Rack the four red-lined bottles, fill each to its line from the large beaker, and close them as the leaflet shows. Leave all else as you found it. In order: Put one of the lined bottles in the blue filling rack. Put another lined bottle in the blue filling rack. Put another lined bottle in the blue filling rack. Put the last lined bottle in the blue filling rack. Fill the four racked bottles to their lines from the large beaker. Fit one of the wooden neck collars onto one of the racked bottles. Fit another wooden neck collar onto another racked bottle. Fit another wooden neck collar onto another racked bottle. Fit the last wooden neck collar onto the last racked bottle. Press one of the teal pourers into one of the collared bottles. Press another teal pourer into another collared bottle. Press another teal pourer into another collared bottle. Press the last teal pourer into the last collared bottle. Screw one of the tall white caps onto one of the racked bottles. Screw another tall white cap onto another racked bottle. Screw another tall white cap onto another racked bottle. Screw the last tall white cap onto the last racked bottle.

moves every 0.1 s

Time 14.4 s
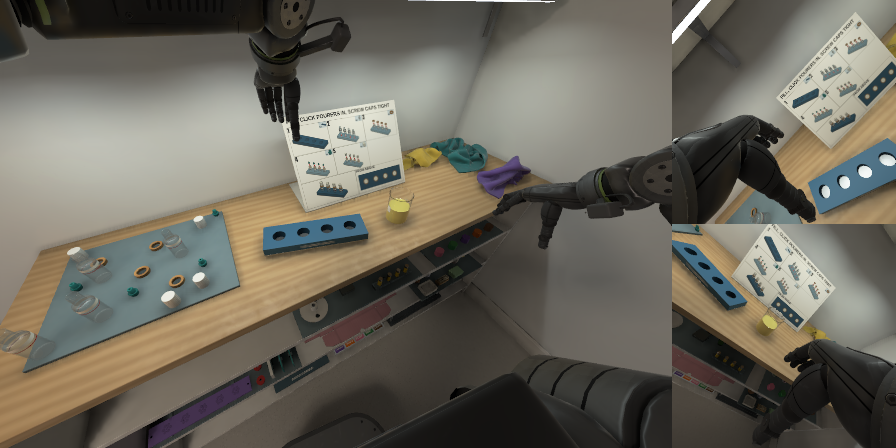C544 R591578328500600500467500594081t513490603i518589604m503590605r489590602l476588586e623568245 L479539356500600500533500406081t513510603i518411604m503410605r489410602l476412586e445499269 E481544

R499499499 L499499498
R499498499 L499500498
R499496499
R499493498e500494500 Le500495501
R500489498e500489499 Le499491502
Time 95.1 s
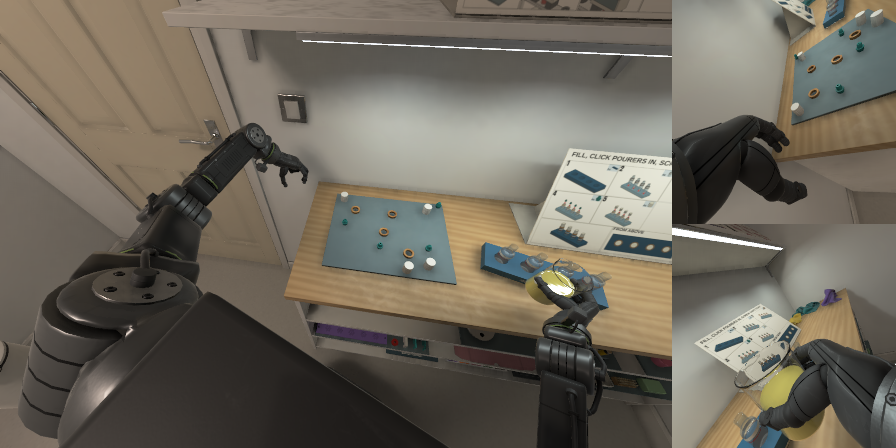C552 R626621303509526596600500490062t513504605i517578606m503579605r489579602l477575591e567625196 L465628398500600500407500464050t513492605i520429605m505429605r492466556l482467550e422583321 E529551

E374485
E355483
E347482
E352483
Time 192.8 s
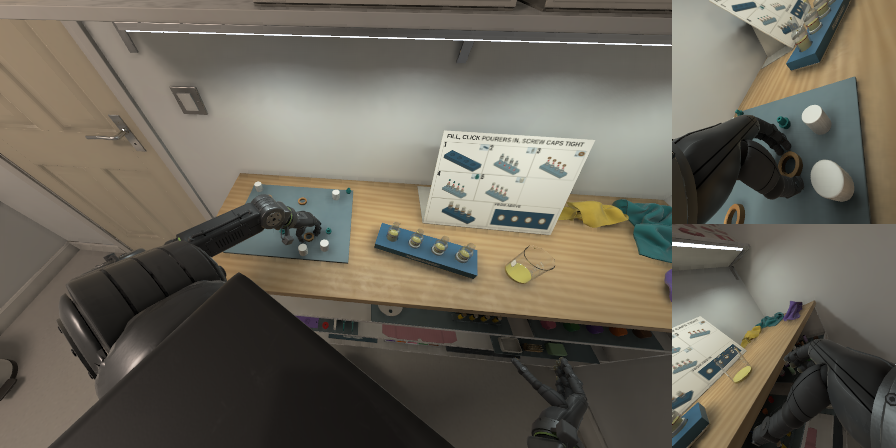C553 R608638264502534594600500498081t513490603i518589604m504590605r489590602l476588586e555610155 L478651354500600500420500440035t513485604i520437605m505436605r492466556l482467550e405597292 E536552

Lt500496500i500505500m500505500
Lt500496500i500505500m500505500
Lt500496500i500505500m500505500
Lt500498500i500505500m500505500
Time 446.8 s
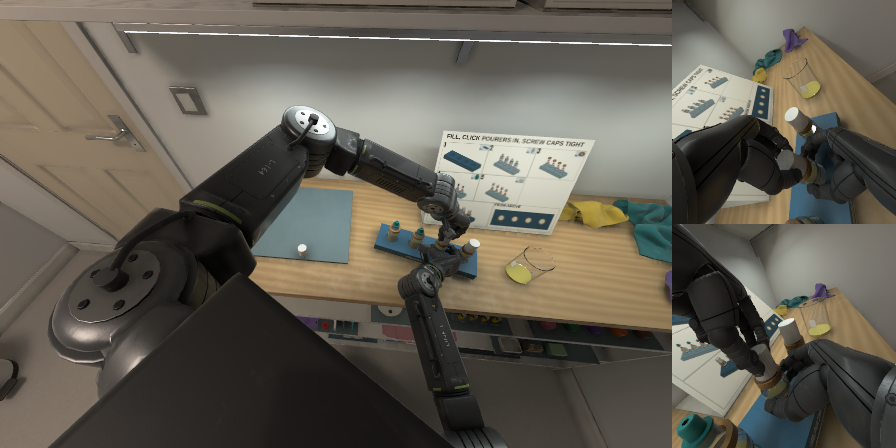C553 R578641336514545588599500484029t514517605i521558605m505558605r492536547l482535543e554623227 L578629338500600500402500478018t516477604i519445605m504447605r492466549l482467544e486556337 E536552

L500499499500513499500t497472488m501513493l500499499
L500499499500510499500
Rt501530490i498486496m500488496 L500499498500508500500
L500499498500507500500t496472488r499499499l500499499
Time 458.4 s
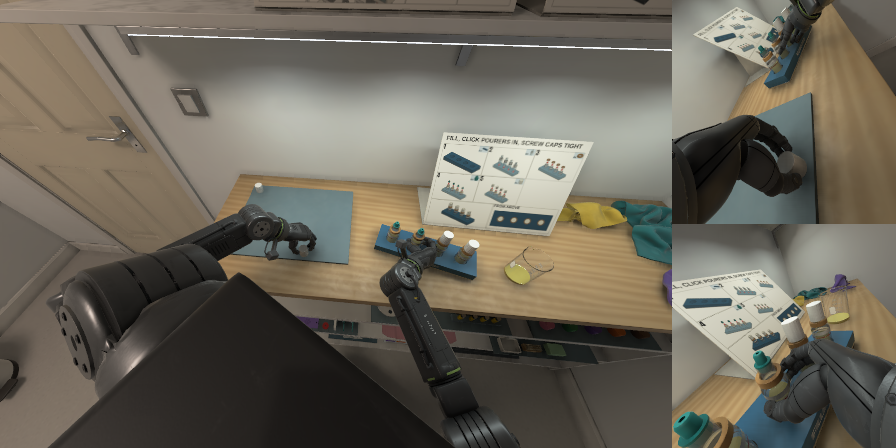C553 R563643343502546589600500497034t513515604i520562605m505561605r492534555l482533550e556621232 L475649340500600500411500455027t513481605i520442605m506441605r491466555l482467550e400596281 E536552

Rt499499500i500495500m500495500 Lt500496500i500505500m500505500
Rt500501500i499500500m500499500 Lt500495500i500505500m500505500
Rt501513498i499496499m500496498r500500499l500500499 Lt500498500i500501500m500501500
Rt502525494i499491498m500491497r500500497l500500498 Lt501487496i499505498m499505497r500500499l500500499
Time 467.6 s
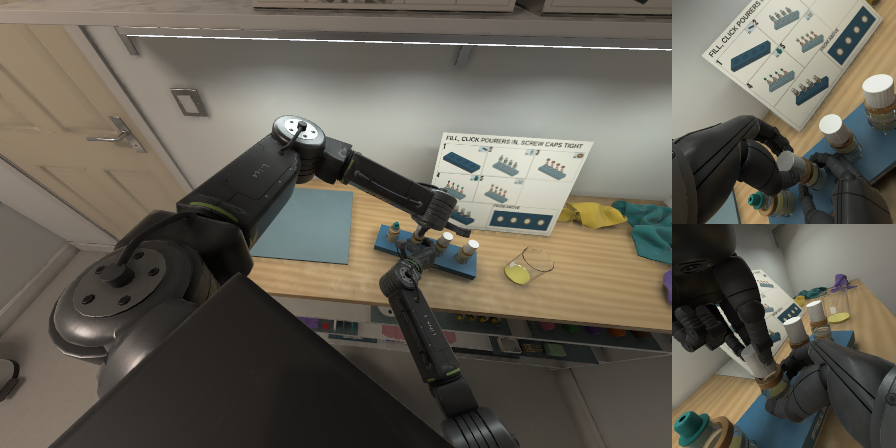C553 R562643343502546589600500498029t513517604i520559605m505559605r492536547l482535542e556621232 L562629345500600500460500408019t512477604i520446605m506446605r491464547l482465542e482560338 E536552

L499500499500508500500t504474490m499513494
L499501499500525500500t504475491i498512496
L500501499500542500500m499512495e475490507
L499501499500556500500t502476491m499511495
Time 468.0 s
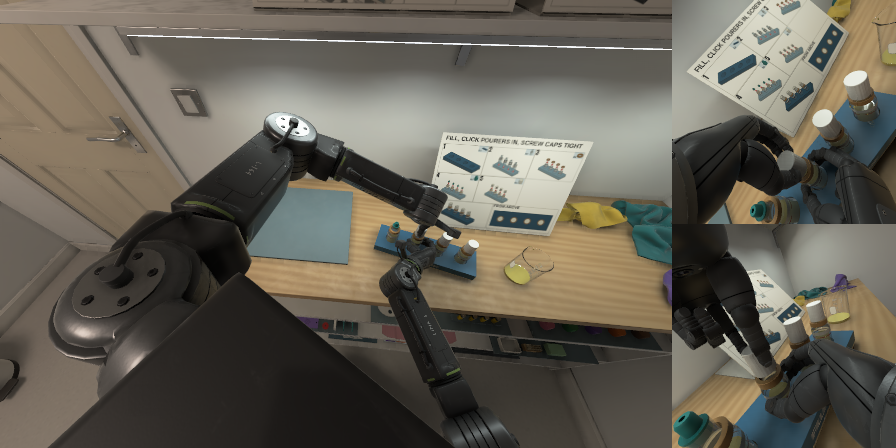C553 R562643343502546589600500498029t513517604i520559605m505559605r492536547l482535542e556621232 L562629345499600499438499422019t514478604i520446605m506446605r491464547l482465542e478559339 E536552

L499501498500563500500
L499501499500562499500
L499500499500558499500
L500500500500554498500t500477492
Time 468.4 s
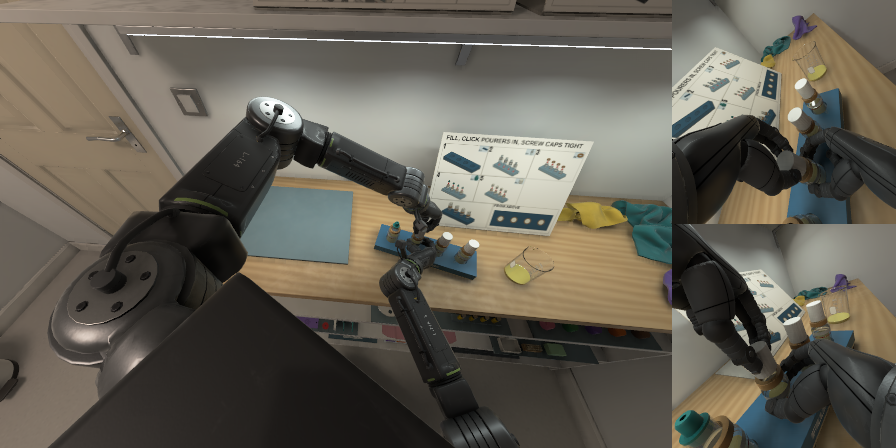C553 R562643343502546589600500498029t513517604i520558605m505558605r492536547l482535542e556621232 L562629344498600500403498475019t514477604i520446605m505446605r491464547l482465542e472554341 E536552

L501500501500551498500
L501500501500550498500
L501500500499554498500
L500500499499559498500
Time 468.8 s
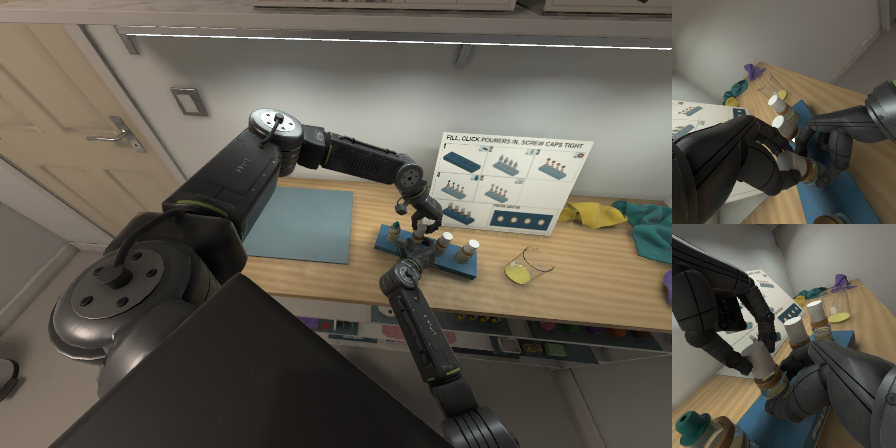C553 R562642343502546589600500498029t513517604i520558605m505558605r492536547l482535542e556621232 L562629345498600501404498528019t514478604i520446605m505446605r491464547l482465542e472558340 E536552

L500500498498564498500
L500500497498566498500e552523482
L500500497498554499500
L500500496499535499500
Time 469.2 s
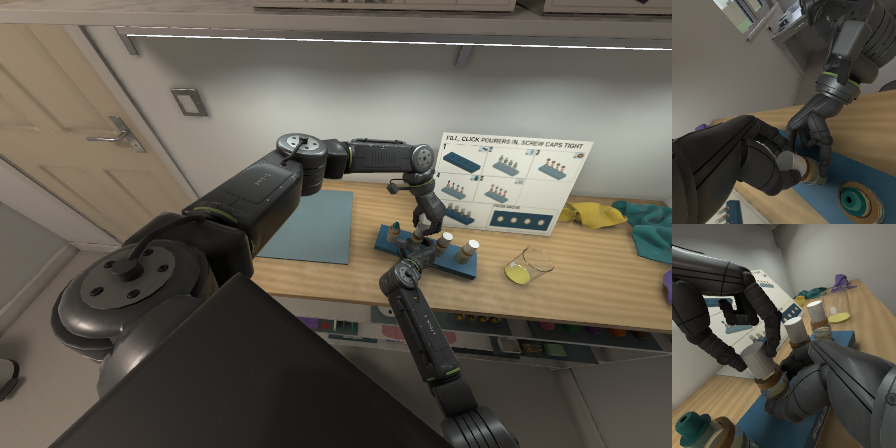C553 R562643343502546589600500497029t514517604i520558605m505558605r492536547l482535542e555621232 L562629345500600500439500579019t514478604i520446605m505446605r491464547l482465542e483567336 E536552

L500500497
hold
hold
L500500498500501500500
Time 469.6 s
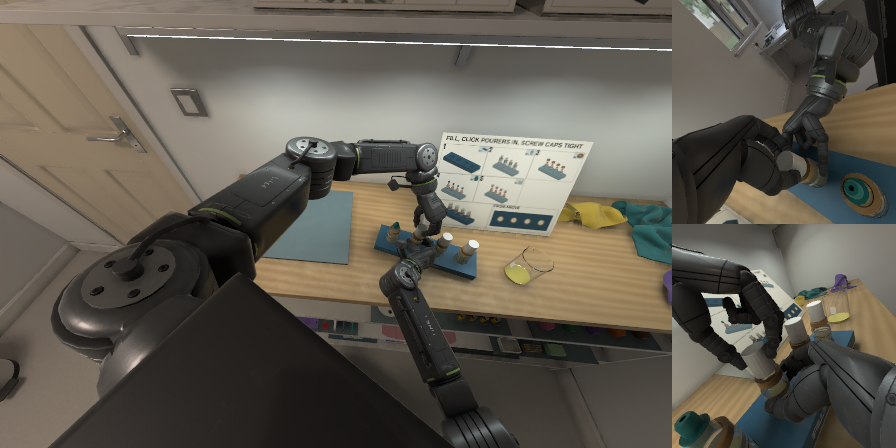C553 R562643343502546589600500497029t514517604i520558605m505558605r492536547l482535542e556621232 L562629345500600500447500585019t514478604i520446605m505446605r491464547l482465542e488567335 E536552

hold
Lt499477492m500510496
Lt499479494i499511497m500509497
L499500499500496500500t500490498i499505499m500504499
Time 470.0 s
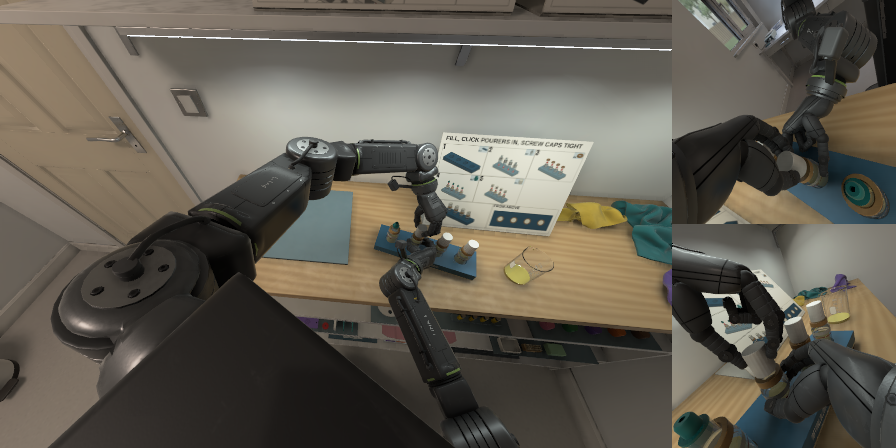C553 R562643343502546589600500497029t514517604i520558605m505558605r492536547l482535542e556621232 L562629345500600500447500585019t512478604i520446605m506445605r491464547l482465542e488568334 E536552

L500500499500491500500t501500500i500499500m499500500
L500500500500475500500t501501500m500499500
L500500499501456501500t501502500i500498500m500499500e460492513
L499500499501441501500t501502500i500498500m500498500
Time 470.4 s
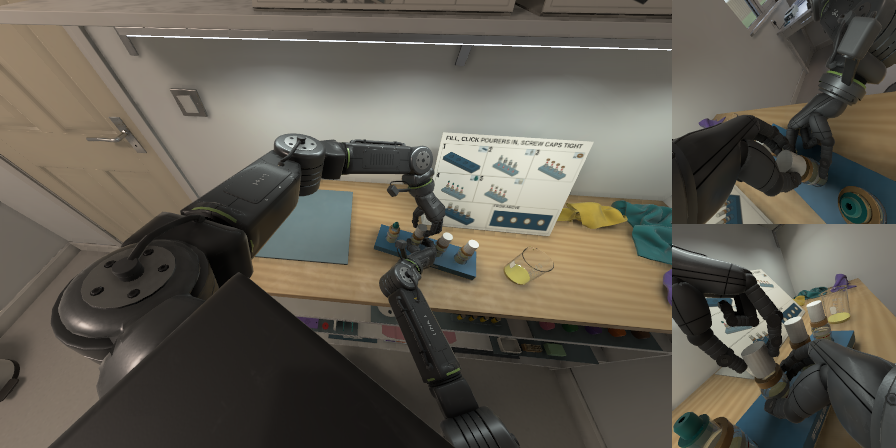C553 R562643343502546589600500498029t514517604i520558605m505558605r492536547l482535542e555621232 L562630345498600501426498567024t513480605i520443605m506443605r491464547l482465542e482567336 E536552

Rt501530490m499486495 L499499499500435500500t501504500i499496500m500497500e460471514
L499499497500436498500i499495500m500495500r500501504l500501503
L499498496499441497500t500502500i500495500r500501503e489459507
Re500500501 L499498495499446497500i500498500m500498500r500502505l500501505e497467503
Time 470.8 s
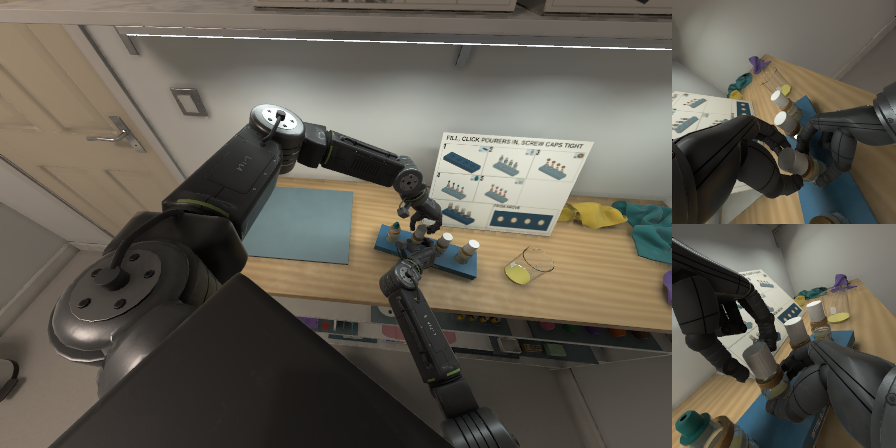C553 R562642343502546589600500498029t512517604i520558605m505558605r492536547l482535542e556621232 L562629345497600502400497506033t513483605i520438605m505439605r491465550l482466545e473556340 E536552

L499498495499446498500t499500500r500500503l500501502
L500498496499440498500i500501500r500499503l500500501
L502498498501432498500r500500502l501500501
L503497500502427498500r500500502e524520494
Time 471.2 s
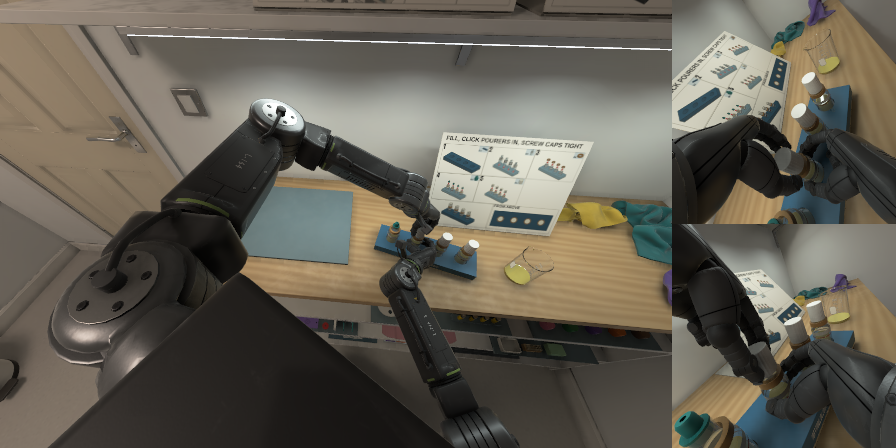C553 R562643343502546589600500498029t512517604i520558605m505558606r492536547l482535542e556621232 L561630344497600498415497447032t513483605i520438605m505438605r491465553l482467548e473555340 E536552

L503496501503431498500
L503497500503446498500r500500501l500500501
L501498500502464499500r500501501l500500501
L500499499l500500501
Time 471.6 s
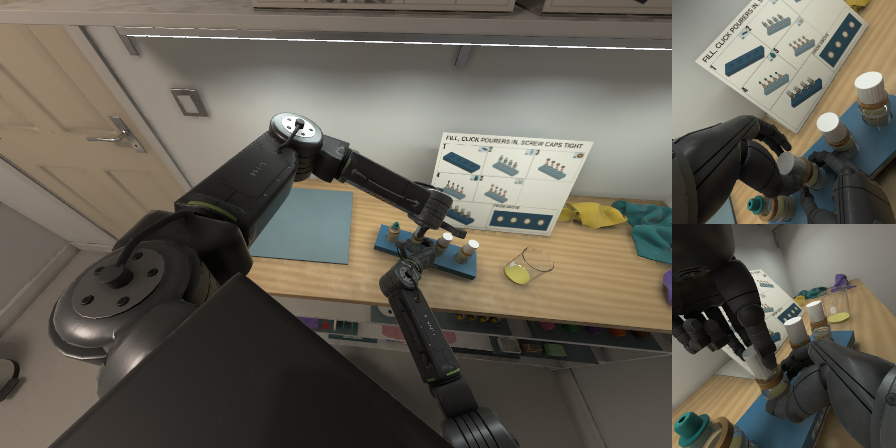C553 R562643343502546589600500498029t512517604i520558605m505558606r492536547l482535542e555621232 L562629345500600500456500410032t513483605i520438605m505438605r491466555l482467549e480559338 E536552

Ll500500501
hold
hold
Rt504530490i499485495
